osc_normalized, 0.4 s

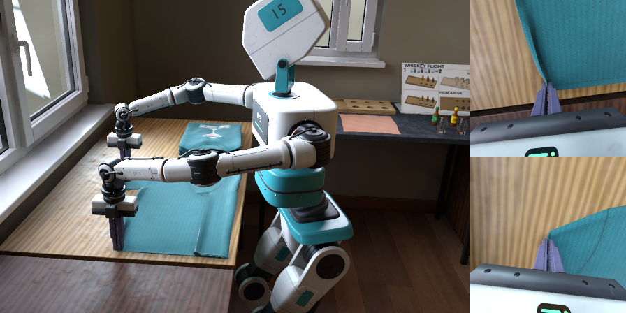R 587 -428 794, 1 0 -100, -96 27 0, 5. L 607 104 794, 0 0 -100, -96 27 0, 4. Base. Camera 508 1428 1651, -18 -90 -39, -98 19 2

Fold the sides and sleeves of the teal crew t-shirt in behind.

[-0.028, 0.006, 0.003, 0.000, 0.000, 0.000, 0.90, -0.027, 0.008, 0.000, 0.000, 0.000, 0.000, 0.91, 0.000, 0.000, 0.000]
